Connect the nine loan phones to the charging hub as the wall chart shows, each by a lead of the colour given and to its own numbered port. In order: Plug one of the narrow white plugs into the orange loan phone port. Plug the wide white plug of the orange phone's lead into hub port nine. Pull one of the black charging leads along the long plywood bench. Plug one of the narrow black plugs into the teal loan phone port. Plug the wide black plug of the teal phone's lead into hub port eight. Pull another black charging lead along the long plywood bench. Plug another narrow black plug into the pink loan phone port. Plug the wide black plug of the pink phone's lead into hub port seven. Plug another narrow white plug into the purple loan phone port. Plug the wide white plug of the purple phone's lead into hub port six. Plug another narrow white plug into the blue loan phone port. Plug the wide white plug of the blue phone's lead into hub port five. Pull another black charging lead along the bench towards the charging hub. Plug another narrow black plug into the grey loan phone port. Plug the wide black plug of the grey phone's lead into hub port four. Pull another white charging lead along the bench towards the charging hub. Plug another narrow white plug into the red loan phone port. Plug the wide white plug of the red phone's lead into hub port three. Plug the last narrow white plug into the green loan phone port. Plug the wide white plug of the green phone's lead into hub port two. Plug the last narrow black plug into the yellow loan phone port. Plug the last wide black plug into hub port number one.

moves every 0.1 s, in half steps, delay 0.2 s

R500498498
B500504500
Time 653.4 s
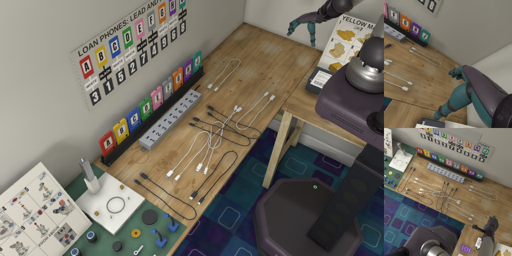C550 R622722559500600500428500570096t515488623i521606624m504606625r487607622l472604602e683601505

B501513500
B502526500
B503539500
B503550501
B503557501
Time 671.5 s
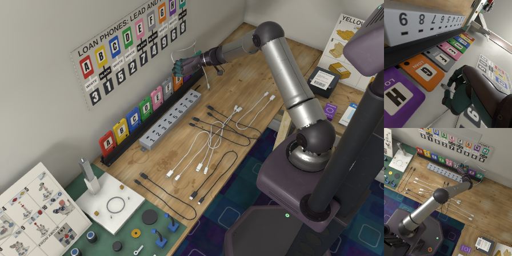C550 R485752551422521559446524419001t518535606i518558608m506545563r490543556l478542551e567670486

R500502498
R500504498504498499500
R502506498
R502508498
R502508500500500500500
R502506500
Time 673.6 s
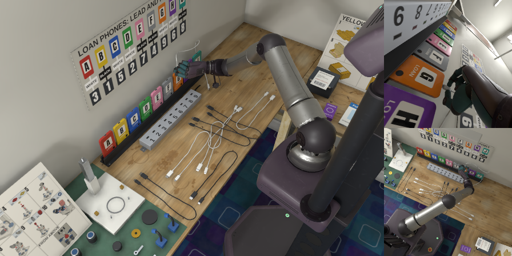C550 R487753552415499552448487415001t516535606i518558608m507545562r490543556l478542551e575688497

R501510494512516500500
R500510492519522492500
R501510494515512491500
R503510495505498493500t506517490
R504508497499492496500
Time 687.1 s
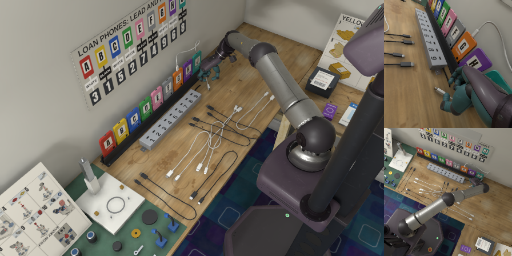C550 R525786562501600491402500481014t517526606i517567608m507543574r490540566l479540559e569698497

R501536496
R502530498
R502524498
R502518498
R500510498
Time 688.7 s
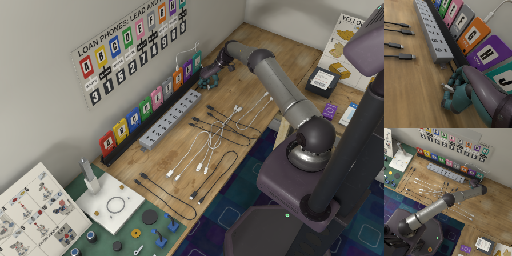C550 R525797561501600491401500484006t517531606i518562608m506543573r490540566l479540559e568705498

Rt500497500i500495500
Ri500495500
Ri501495500
Rt501504499i501497498r500500499
Rt501508497i501495496m501500498r500500497l500500497
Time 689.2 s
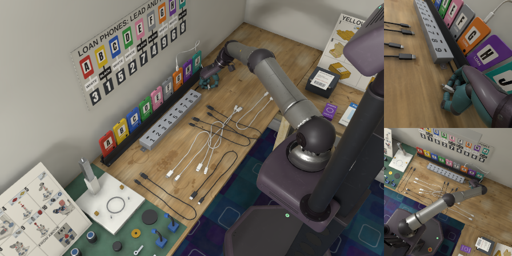C550 R525797561501600491401500484005t517528606i519555608m506543573r490540566l479540559e568705498

Rt501511496i501492495m501500497
Rm500500497r500500497
R502496498t500508497i502491496m500500497r500500497l501500498
R500494498t500507496i502491495m500500497l501501498
R500488498m500500497r500500497l501501498
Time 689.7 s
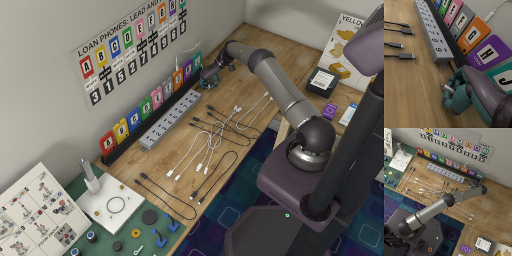C550 R525797561501600491401500484000t518534606i519553607m507543571r490540563l479540557e568705498

R500482498m500500497r500500497l500500498
R502480498
Ri502490494m500500497r500501497l500500498
hold
hold
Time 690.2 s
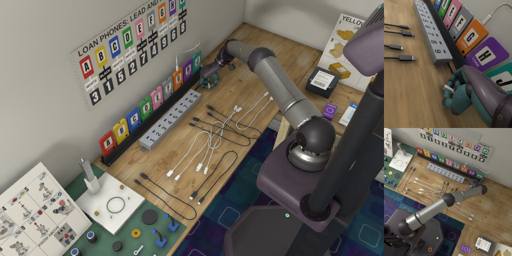C550 R525795561501600491401500484000t518534607i519553608m507543567r490540559l479540554e568703497

Rm500501498r499501499l500501499
hold
R502492500
R504470501m500501499r500502499l500501499
R511442504
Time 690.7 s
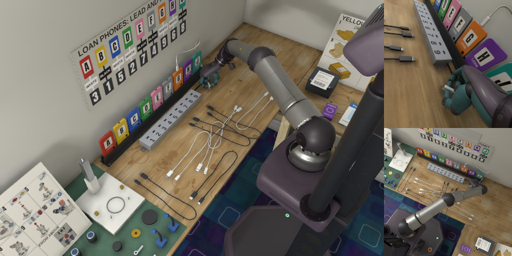C550 R525794561501600491401500484000t518534607i520553608m507544563r490542556l478541552e568702497

R522408506500506500500
R532386508500512500500e516410487
R542370508500518500500
R550362507500522500500
R558360505500524500500
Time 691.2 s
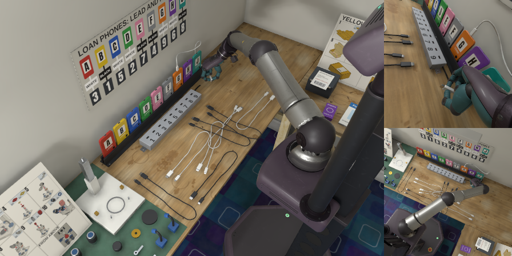C550 R528782562501600491401500486000t518534607i520553608m507545562r490543556l478542551e569693496

R562360502500526500500
R565360500500528500500
R566362495500528498500e530404456
R569362491498528498500
R573364488498526500500
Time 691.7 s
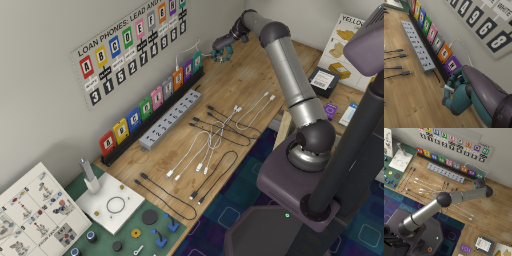C550 R539754564499600492400499504000t518534607i520553608m507545562r490543556l478542551e574670489

R574366484500526500500
R575368477500526500500
R576370469500524500500
R578374463500522500500
R577384457500518500500
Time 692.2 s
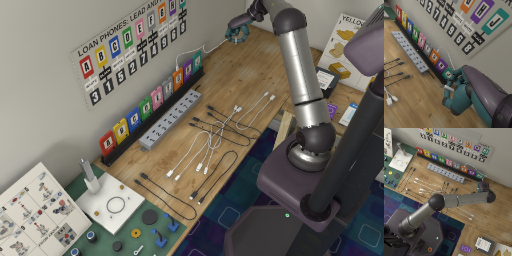C550 R553727562498600492403500523000t518534607i520553608m507545562r490543556l478542551e580652478

R572394452500514498500
R562412449
R550432452498504498500
R532456463498502500500
hold
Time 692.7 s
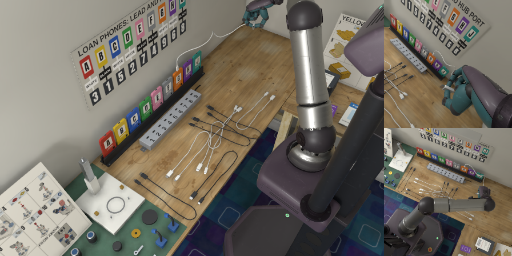C550 R568704553497600493406500534000t517534607i520553608m507545562r490543556l478542551e585640465

hold
hold
hold
hold
hold
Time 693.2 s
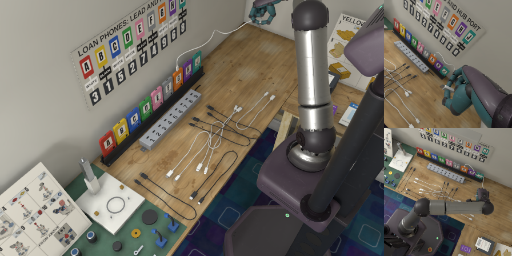C550 R572699549497600492406500535000t517534606i520553608m507545562r490543556l478542551e586637461

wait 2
R508530500i501490493e507502507
R515562501
R521598502
R521616504
R521630502502502500500
R516636501502504500500
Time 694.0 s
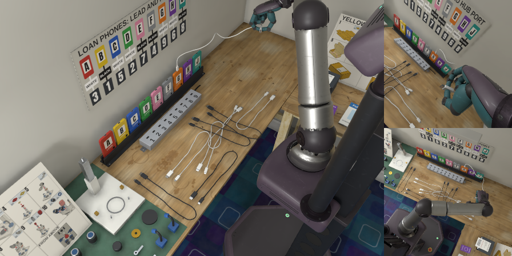C550 R574709549497600492406500535000t518534606i521552608m507545562r490543556l478542551e587638463

R510642500500506500500t501506497i500490493
R504642499500508500500e499538547
R496642499500510500500e499540547
R489640496502510500500
R481640496502512500500
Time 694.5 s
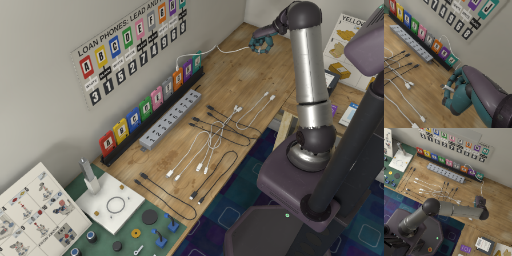C550 R576737550496600491408500538000t518534607i519553608m507545562r490543556l478542551e586644471

R471638495502512500500
R460634493502514500500
R449630491500516500500
R435624492502518500500
R423616490502520500500e474554534
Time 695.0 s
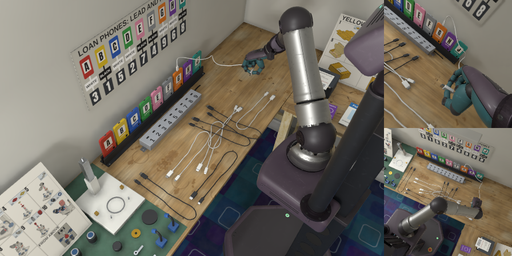C550 R571766550496600492411500546000t518534607i519552608m507545562r490543556l478542551e584654481

R413600490502520500500
R406584489500518500500
R411566491500516500500
R419552491502512500500
R435538492502508500500
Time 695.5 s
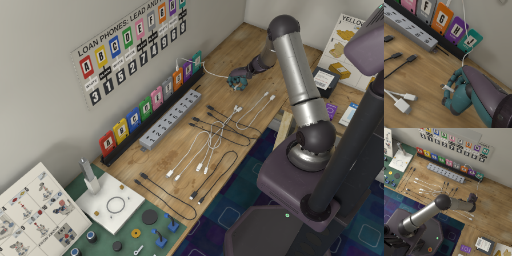C550 R554788549495600492418500557000t518534607i519552608m507545562r490543556l478542551e578665487

R452530493
R473522495
R487518496
hold
hold
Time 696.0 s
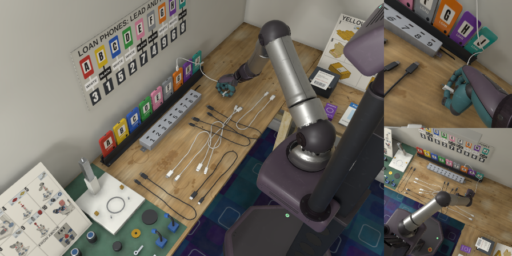C550 R543795548495600493421500561000t518534607i519552608m507545562r490543556l478542551e573670489

hold
hold
Rt500503498i501495496
Rt499500500i500499500
Rt500498500i500502500
Rt500495501i499504500
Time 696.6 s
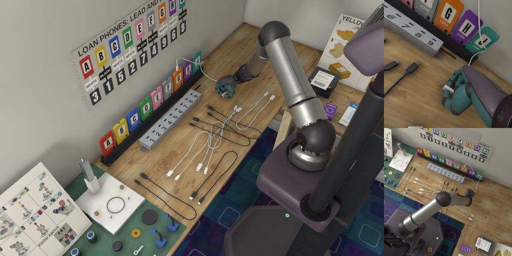C550 R543796548495600493421500561000t518534607i519553608m507545562r490543556l478542551e572671489

Rt500489499i499514499m500499503r500499502l500499501
Rt499489500i498515499m500499506r500496504l501497503
Rt500497499i499510500r500499505l500499504
Rt500502500m500500506r500499503l500499503
R500498498m500500506r500501505l501499505
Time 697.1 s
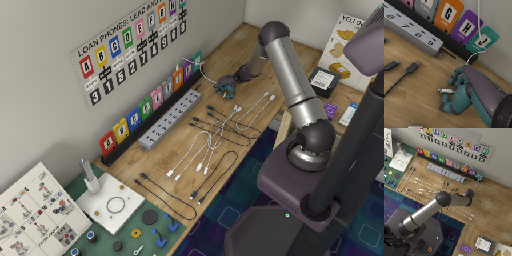C550 R543796548495600493421500561018t517522607i517567607m507544566r490541558l478540553e572671489

Rt500502500i500499500
R500496498m500500503l501500504
R500494500r500500502l500500502
R505488505495500505500
R510482512482500514500r500499501
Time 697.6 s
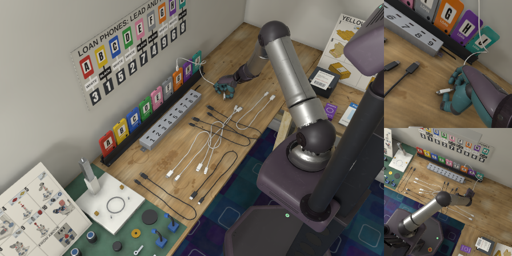C550 R543796547495600493421500561014t518526607i517568608m507544574r490542564l479539559e572671489

R518474521470500524500r500499501
R523468524459500530500
R526464528453500533500
R526460528452500536500
R523466522461500530500
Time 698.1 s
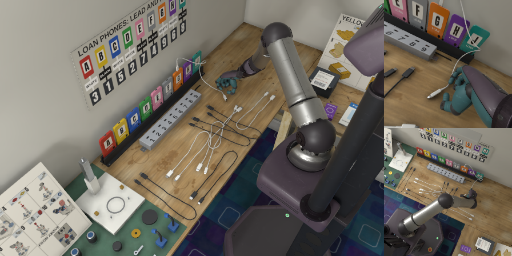C550 R544792550482596477421499561014t517527607i517568608m507544574r490540566l479539560e575674492

R516478511475500519500
hold
hold
hold
hold
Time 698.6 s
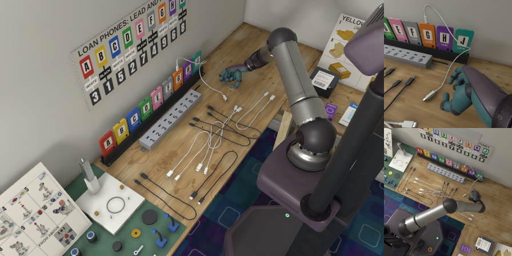C550 R547786553468585458421500561014t517526607i517568608m507544574r490540566l479539560e583683497

B501499500
B506493500
B516482500
B525472500
B528468500
B524474500
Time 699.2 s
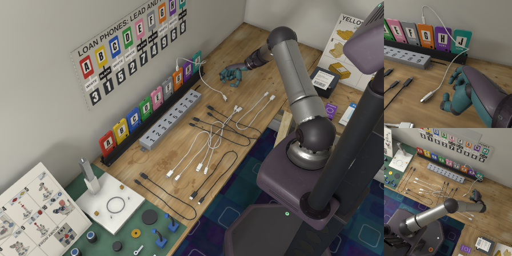C550 R547786557468585458421500561014t517526607i517567608m507544574r490540566l479539560e583683502

B513486500
hold
hold
hold
hold
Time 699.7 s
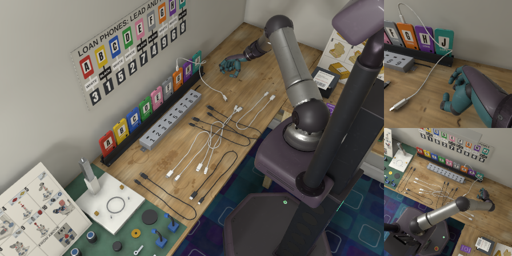C550 R548786572468585458421500561014t517526607i517567608m507544574r490540566l479539560e583683516

hold
hold
hold
R506480487500496500500
R512462475500486500500
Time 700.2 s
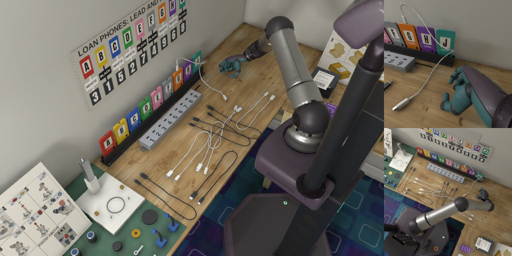C550 R548786572468585458421500561014t517526607i517567608m507544574r490540566l479539560e583683516

R518446454500466500500
R519442439500446500500
R511450431500428500500
R499462433500418500500
R482478438500414500500
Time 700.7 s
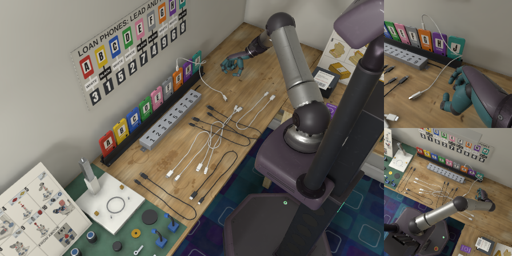C550 R551779564476585453410500544014t517526607i517567608m507544574r490540566l479539560e583678514

R469496445498414498500
R454518454498414498500
R445538460498416498500e447590510
R450554465500432500500
R463560468500454500500
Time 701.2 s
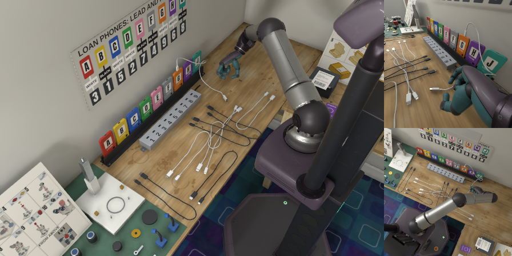C550 R547777553507585448401500486014t517526607i517567608m507544574r490540566l479539560e576684514

R479546477500476500500
R491526485
hold
hold
hold
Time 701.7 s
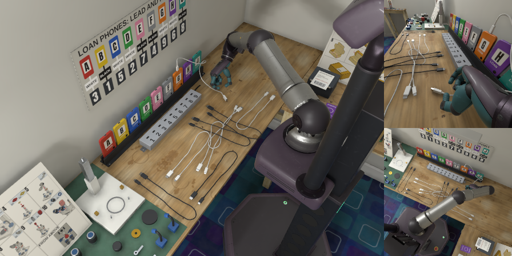C550 R541786548521585451408500461014t517526607i517567608m507544574r490540566l479539560e569696515

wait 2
R520506498t500502499i500498499
R540512496t500504499i501496499m500500499r500500498l500500499
R556516495t500501500i500499500m499500500r499500500l501500500
R562518494t500503499i500497499m500500499r500500499l500500499
R562518494500502500500t500499500i500499500m500500501r500500501l500500501
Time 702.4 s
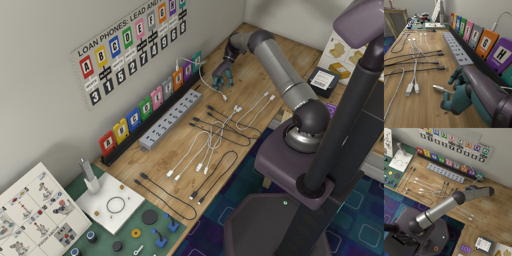C550 R545787548521585451408500461010t518529606i518565607m507544573r490540565l479539559e569696515

R560520495t500503499i500496499m500500499r500500499l500500499
R542522496t500500501i500499500m500500501r500500501l501500500
R522526496t500504499i500497499m500500499r500500499l500501499
R496522491t500499501i500502501m500500501r500500501l500500501
R479514488m500500501
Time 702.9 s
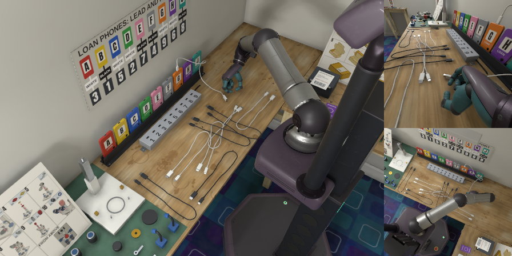C550 R556792547520585451408500462007t517531606i518563607m506544573r490540565l479539559e574696517

R468504484
R464500482
R464498482
R466498484
R466498484
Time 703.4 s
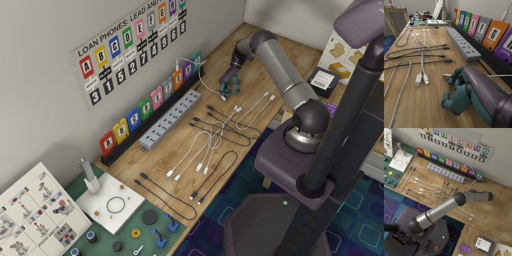C550 R551794545521585451408500462009t517530606i518564608m506543574r490540566l478539560e571697516

R469498486
R477498488
Re500498500
hold
hold
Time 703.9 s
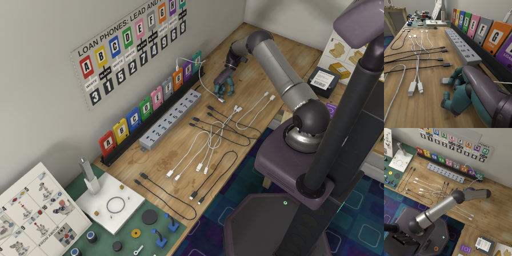C550 R545794543521585451408500462009t517530607i518564608m506543574r490540566l478539560e568696514

hold
hold
R496500499
R489502498
R487504496
R487504494
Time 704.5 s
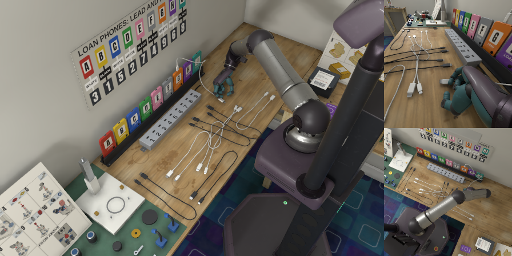C550 R544794542520585451408500462009t517530607i518564608m506543574r490540566l478539560e568696515

R489504494
R489506494
R493508495i499500501
R495510495i499501502
R497510496
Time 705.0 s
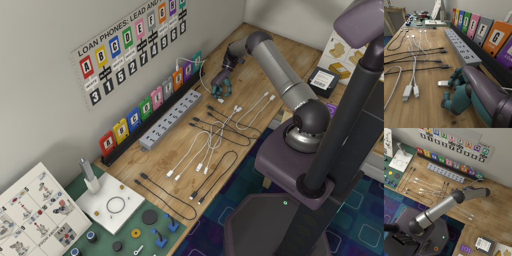C550 R542795542520585451408500462008t517530607i518563606m506543574r490540566l478539560e567697514

R501512496i499504503
Ri498505504
R504510497i498506505
R504510497i498507505
Ri498508506
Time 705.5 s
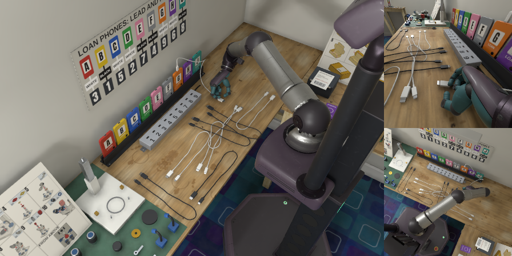C550 R541795542520585451408500462007t517530607i518560605m506543574r490540566l478539560e567698514

Ri498509506
Ri497509506
Ri497510507
Rt500496500i497514506
R505506493i497513505
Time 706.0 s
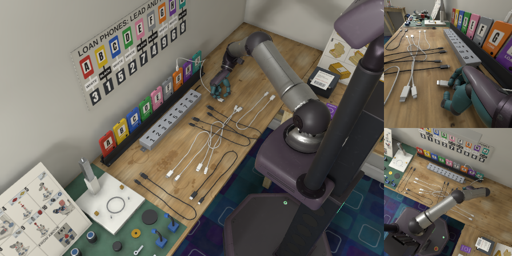C550 R541796542520585451408499462008t517530607i518563607m506544574r490540566l478539560e567698514

R504500497t500497500i497514505
R500492502
R498482509
R493470516i500497499
R494464520i502492497
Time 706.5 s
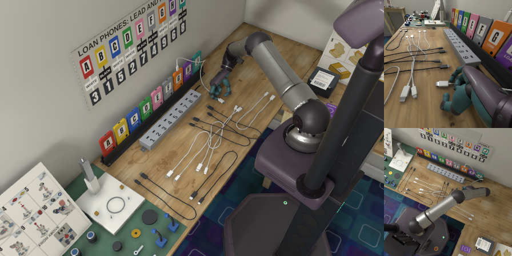C550 R541795542520585451408500462018t518526607i515576611m506544574r490540566l478539560e567698514

R492462520i502491497
R495468515i501495498
R496478511
Ri500499499
hold
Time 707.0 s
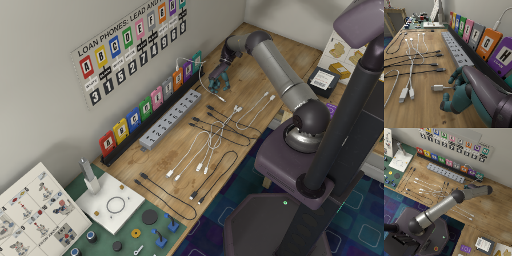C550 R539789546520585451408500462014t517526607i517568608m506544574r490540566l478539560e567697514

R502498498
hold
hold
R523506504500482500500t500504500i500496500
R546512507500464500500t500502499i500498499l500500499
R565518510500448500500t500503500i500497500l501500500
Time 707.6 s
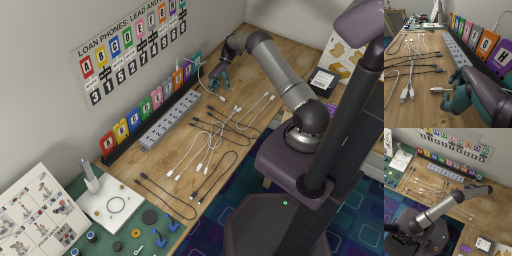C550 R539788547520585451408500462014t517526607i517568608m506543574r490540566l478539560e567697514

R567518510500446500500t500501499i500498499
R548522505500460500500t500501500i500499500
R524524499t500501499i500498499m500500499r500500499l500500499
R500520490500490500500t500499501i500501501m499500500r500500501l500501500
R484514481t500502500i500498500m500500499r500500499l500500499
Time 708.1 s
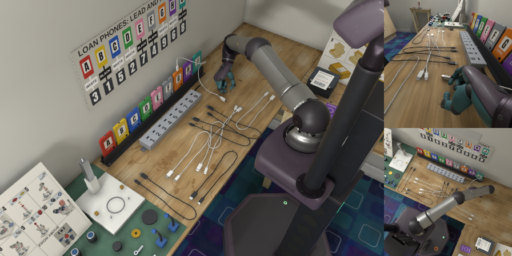C550 R550791549533585459422500437009t517530606i518564607m506543574r490540566l479539560e568706515

R475506476t500500501i500500501m500500501r500500501l500500501
R472500473e485484495
R472498473
R472498473
R472498473
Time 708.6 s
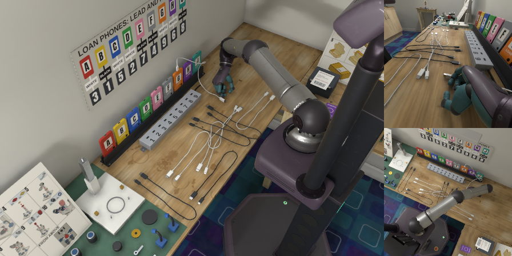C550 R548794546535585461425500433008t517530607i518564608m506543574r490540566l479539560e565707514

R475498474r500500499
R482498481
R490500488
hold
hold
